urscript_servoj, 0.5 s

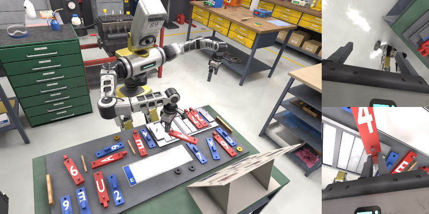R joints 89 36 -83 102 -92 97 43, 443 -134 110, 3 -4 -100, 39 -92 4, 14. L joints 145 89 -125 118 101 -107 44, 319 399 184, 0 0 -100, 24 -97 0, 110. Torso joints 389. Base. Camera 930 -695 860, -54 55 -63, 67 74 7
servoj([1.5478, 0.6283, -1.4560, 1.7843, -1.6110, 1.6934, 0.7533]) # right
rq_move(223) # right
servoj([2.5257, 1.5499, -2.1757, 2.0519, 1.7565, -1.8714, 0.7716]) # left
rq_move(0) # left
set_torso([0.389])
set_base([0.000, 0.000, 0.0000])

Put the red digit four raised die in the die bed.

servoj([1.5533, 0.2512, -1.4656, 1.7670, -1.5967, 1.7310, 1.5350]) # right
rq_move(255) # right
servoj([2.5258, 1.5512, -2.1754, 2.0525, 1.7564, -1.8716, 0.7713]) # left
set_base([0.000, 0.000, -0.0004])
